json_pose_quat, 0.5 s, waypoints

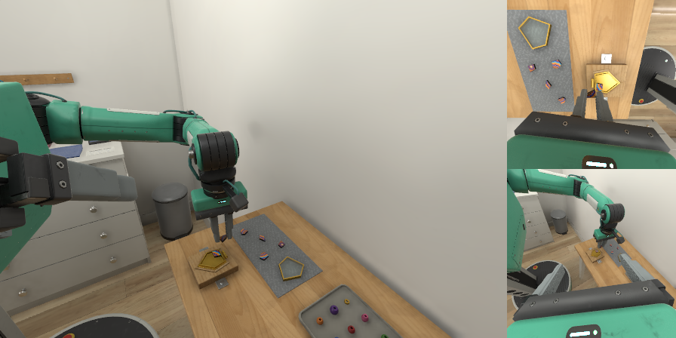R 361 -249 336, 29 76 -58, 95 -15 27, 110. L 516 -31 79, 1 0 -100, -99 -12 -1, 18. Camera 484 -444 453, 22 87 -45, 97 -25 0
{"right": {"position": [0.361, -0.249, 0.336], "rotation": [0.195, -0.635, -0.621, -0.416], "gripper": 0.110}, "left": {"position": [0.516, -0.031, 0.079], "rotation": [0.002, -0.748, 0.664, -0.003], "gripper": 0.018}}

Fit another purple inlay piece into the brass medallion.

{"right": {"rotation": [0.194, -0.635, -0.622, -0.416]}, "left": {"position": [0.470, -0.051, 0.079], "rotation": [0.001, -0.934, 0.356, 0.000], "gripper": 0.015}}
